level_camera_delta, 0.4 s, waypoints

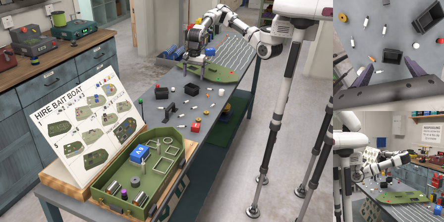R 133 668 1371, -1 100 0, -92 -1 40, 86. Base. Camera 790, -1 55 84, 100 2 0

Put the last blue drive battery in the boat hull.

R540504636500487499500
